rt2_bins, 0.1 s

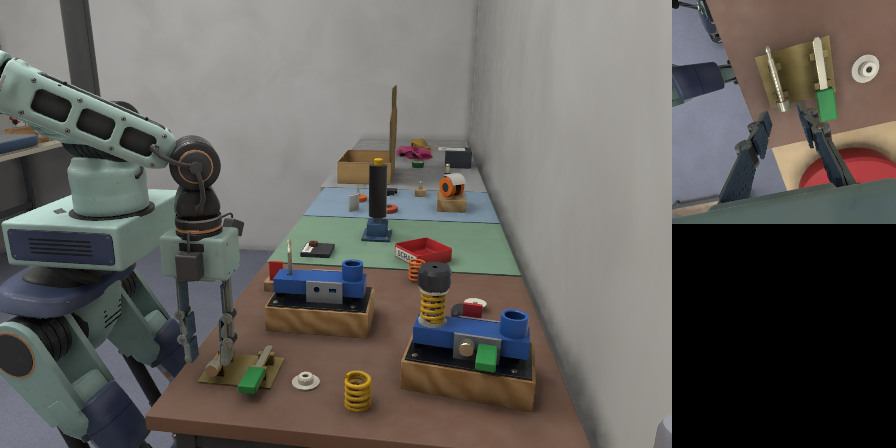R 293 -216 65, 0 0 -100, 100 0 0, 42. Base. Camera 603 -909 483, -16 94 -29, 99 16 -1

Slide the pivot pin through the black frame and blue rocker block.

0 128 128 123 128 128 128 177 128 128 128
